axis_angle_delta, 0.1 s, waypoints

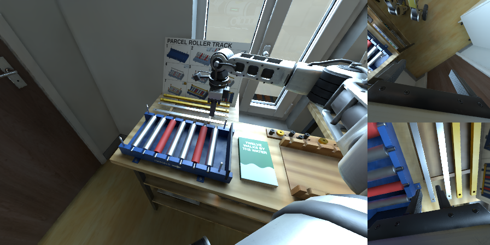R 494 -328 80, 0 0 -100, 77 -64 0, 35. L 360 329 340, 0 0 -100, 0 100 0, 110. Base. Head -23 44. Camera 116 -32 448, 67 -28 -69, -39 -92 0

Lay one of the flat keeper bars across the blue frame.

right position: 2.8 3.3 -1.1; gripper: 2.4
left position: 0.0 0.0 0.0
base: 0.0 0.0 0.0
head: 0.8 0.0
